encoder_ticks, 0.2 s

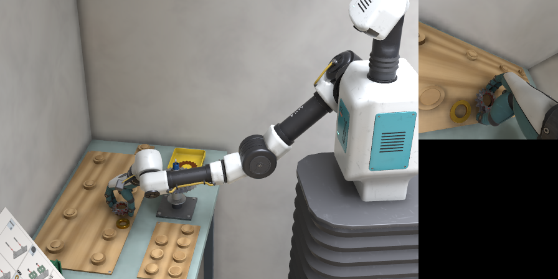R joints 41 -1 43 -31 -55 53, 645 -281 18, 2 -1 -100, 76 -65 2, 61, tips 16 8 125, 21 84 125, 3 83 126, -10 40 66, -22 39 59. Torso joints 366. Base. Camera 495 1291 1208, -6 -85 -52, -100 7 0
2513,2033,2534,1701,1419,2649,61,16,8,125,21,84,125,3,83,126,-10,40,66,-22,39,59,366,0,0,2048

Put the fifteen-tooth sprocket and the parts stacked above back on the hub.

2513,2033,2533,1701,1419,2649,45,16,18,125,21,82,125,4,77,126,-10,40,66,-21,39,60,366,0,0,2048
